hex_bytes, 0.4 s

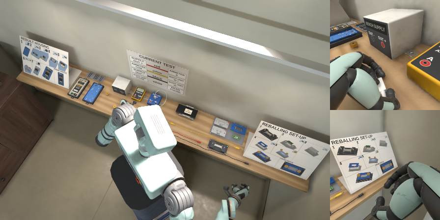R 409 1328 264, 2 72 69, 100 -5 3, 10, tips 15 23 90, 15 56 92, 5 37 62. L -256 1596 915, 35 81 47, 80 1 -61, 16, tips 14 -20 91, 14 -59 92, 5 -37 62. Base. Camera 1592, 1 88 47, 100 -1 0

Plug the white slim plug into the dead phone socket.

800800800800800800DE780080080080080080080080080071384E74D800800800CF0800800800800800800800800800800800800
